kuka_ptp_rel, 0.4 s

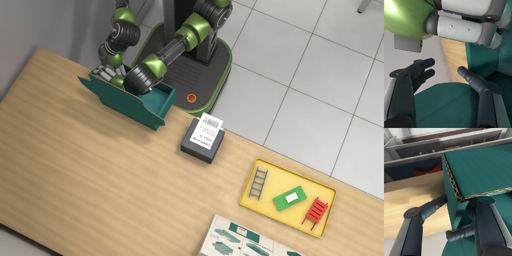R joints -35 -7 101 -37 -94 -45, 458 -54 30, 46 18 -87, 0 98 20, 3, tips 0 -7 141, 12 13 144, -12 13 145. L joints -16 7 91 22 -80 -90, 498 -72 108, -7 -90 -43, 34 39 -86, 43, tips 0 27 145, 12 -33 147, -12 -33 147. Torso joints 723. Base. Camera 954 470 1489, -30 -12 -95, -43 90 2

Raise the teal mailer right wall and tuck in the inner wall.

R: PTP_REL {A1 -0.08, A2 0.06, A3 0.33, A4 -0.06, A5 -0.34, A6 -0.16}
R: GRIP(0.0)
L: PTP_REL {A1 0.53, A2 -0.32, A3 9.09, A4 -1.51, A5 -7.34, A6 2.98}
L: GRIP(85.6)
L: SET_thumb({thumb_x 0.0, thumb_y 5.0, thumb_z -1.9})
L: SET_index({index_x 0.0, index_y -1.6, index_z 0.0})
L: SET_middle({middle_x 0.0, middle_y -2.1, middle_z -0.1})
